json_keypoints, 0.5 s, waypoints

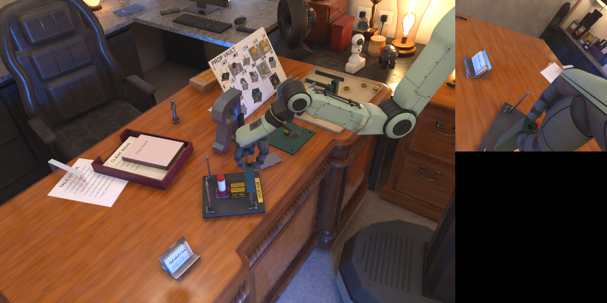R 599 340 206, 5 3 -100, 91 41 6, 8, tips 21 38 148, 22 77 149, 8 54 76, -13 52 67. Base. Camera 272 1117 983, 35 -68 -65, -91 -40 -8
{"arm": {"points": [593.4, 336.2, 325.7, 586.7, 334.5, 205.1, 612.1, 345.9, 206.8], "thumb": [21.1, 38.4, 148.1], "index": [21.7, 76.9, 149.5], "middle": [8.1, 53.8, 76.1], "ring": [-13.5, 51.6, 67.4]}, "base": [0.0, 0.0, 0.000]}

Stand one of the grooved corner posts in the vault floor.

{"arm": {"points": [593.5, 336.3, 271.8, 590.7, 336.5, 151.4, 608.9, 344.7, 152.6], "thumb": [23.0, 56.0, 142.5], "index": [23.8, 60.1, 144.4], "middle": [8.0, 53.4, 76.3], "ring": [-13.4, 51.7, 67.4]}}
